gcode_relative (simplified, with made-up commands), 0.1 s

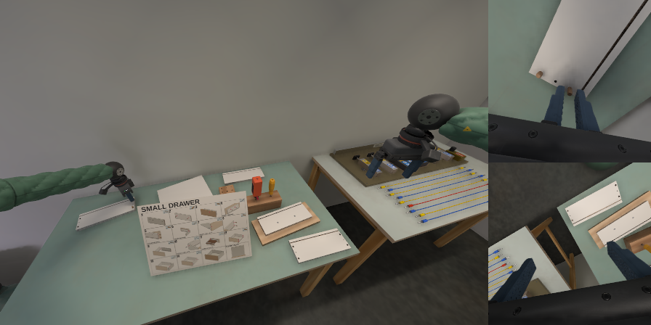R 561 -474 422, 0 0 -100, 1 100 0, 110. L 781 633 42, 1 0 -100, 71 71 0, 17. Base. Camera 148 0 800, 78 0 -62, 0 -100 0

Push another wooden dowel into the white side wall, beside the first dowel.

T2 G91 G1 X-4.1 Y-4.0 Z3.2
